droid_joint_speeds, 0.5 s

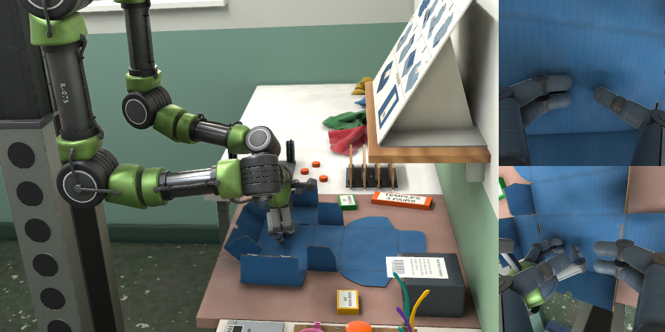R joints -1 -7 103 63 -86 90, 449 -64 105, 15 39 -91, 1 -92 -40, 25, tips 0 -21 130, 12 21 131, -12 20 131. L joints -20 -10 95 46 -64 88, 424 15 8, 25 -14 -96, -7 -99 12, 23, tips 0 21 130, 12 -19 130, -12 -19 130. Torso joints 714. Base. Camera 599 -1331 776, -17 91 -39, 99 15 -7

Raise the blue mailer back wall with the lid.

[0.00, 0.40, -0.60, -0.02, 0.25, -0.45, 0.81, 0.000, 0.000, 0.000, 0.000, 0.000, 0.000, 0.000, 0.000, 0.000, 0.00, 0.00, 0.00, 0.00, 0.00, 0.00, 0.76, 0.000, 0.000, 0.000, 0.000, 0.000, 0.000, 0.000, 0.000, 0.000, 0.000, 0.000, 0.000, 0.000]
